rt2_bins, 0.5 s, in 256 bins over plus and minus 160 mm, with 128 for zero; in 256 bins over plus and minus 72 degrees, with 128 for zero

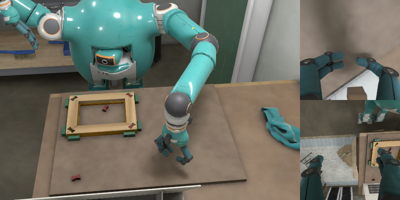R 291 -330 269, 0 0 -100, 0 100 0, 126, tips 0 -75 146, 12 74 147, -12 74 147. L 655 185 51, 0 0 -100, 74 67 0, 25, tips 0 22 130, 12 -20 131, -12 -21 131. Base. Camera 1339 42 950, -73 7 -68, 9 100 0

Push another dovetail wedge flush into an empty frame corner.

0 128 128 128 128 128 128 0 128 128 128 128 128 128 128 128 128 128 128 128 128 128 128 204 128 128 128 128 128 128 128 128 128 132 144 111
